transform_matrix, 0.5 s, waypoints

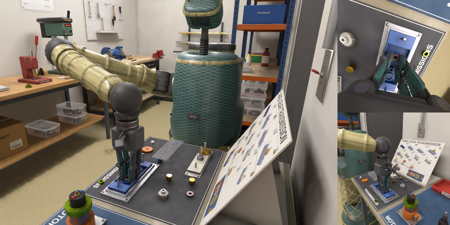R 694 -56 33, 1 0 -100, -3 -100 0, 18. Camera 1208 270 429, -88 -35 -32, -37 93 1
matrix: 0.999 -0.030 0.013 0.694 -0.030 -1.000 0.003 -0.056 0.013 -0.003 -1.000 0.033; gripper: 0.018

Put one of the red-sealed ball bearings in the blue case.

matrix: 1.000 -0.030 0.005 0.694 -0.030 -1.000 0.006 -0.057 0.005 -0.006 -1.000 0.031; gripper: 0.033
